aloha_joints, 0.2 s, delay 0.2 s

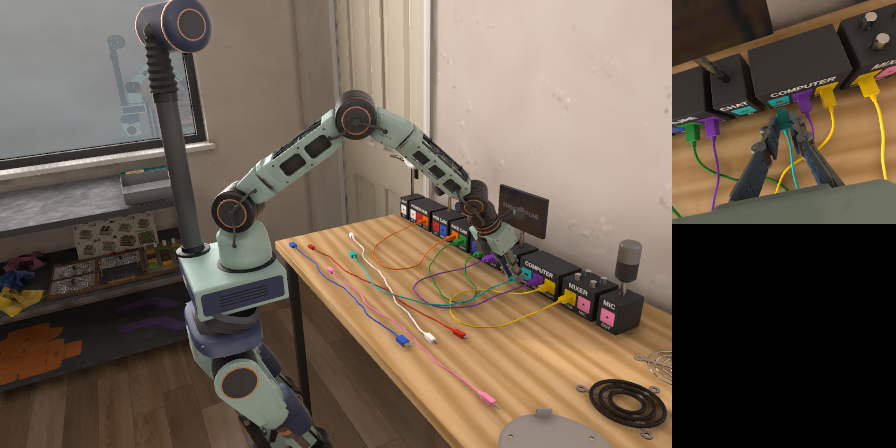R joints 34 49 11 86 18 19 -43, 682 -252 51, 51 0 -86, -1 -100 0, 18. Torso joints 387. Base. Camera -215 -1141 685, 37 85 -36, 90 -42 -6
[0.586, 0.863, 0.192, 1.495, 0.308, 0.327, -0.751, 0.13, 0.387, 0.000, 0.000, 0.000]

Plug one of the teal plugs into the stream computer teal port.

[0.576, 0.871, 0.184, 1.474, 0.306, 0.337, -0.742, 0.00, 0.387, 0.000, 0.000, 0.000]
